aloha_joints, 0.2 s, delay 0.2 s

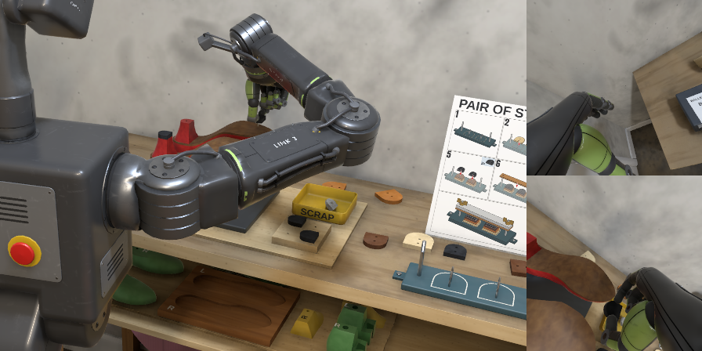R joints 100 49 -80 97 -111 89 -123, 553 -251 216, -5 0 -100, 98 -19 -5, 10, tips 18 29 107, 18 64 108, 6 45 63, -10 42 56, -22 41 51. L joints 98 54 -60 102 75 -98 42, 504 269 297, 0 0 -100, -100 0 0, 96, tips 15 12 123, 21 -106 124, 4 -106 125, -13 -107 122, -28 -104 102. Torso joints 332. Base. Camera -855 -495 768, 89 15 -43, 18 -98 5
[1.706, 0.942, -1.054, 1.776, 1.301, -1.716, 0.738, 1.00, 0.015, 0.012, 0.123, 0.021, -0.106, 0.124, 0.004, -0.106, 0.125, -0.013, -0.107, 0.122, -0.028, -0.104, 0.102, 1.741, 0.856, -1.392, 1.688, -1.934, 1.547, -2.155, 0.11, 0.018, 0.029, 0.107, 0.018, 0.064, 0.108, 0.006, 0.045, 0.063, -0.010, 0.042, 0.056, -0.022, 0.041, 0.051, 0.332, 0.000, 0.000, 0.000]

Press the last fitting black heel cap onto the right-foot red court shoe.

[1.706, 0.943, -1.053, 1.778, 1.302, -1.716, 0.739, 1.00, 0.015, 0.012, 0.123, 0.021, -0.106, 0.124, 0.004, -0.106, 0.125, -0.013, -0.107, 0.122, -0.028, -0.104, 0.102, 1.740, 0.572, -1.417, 1.466, -1.981, 1.542, -2.098, 0.00, 0.017, 0.033, 0.104, 0.019, 0.057, 0.105, 0.006, 0.045, 0.063, -0.010, 0.042, 0.057, -0.021, 0.041, 0.051, 0.332, 0.000, 0.000, 0.000]
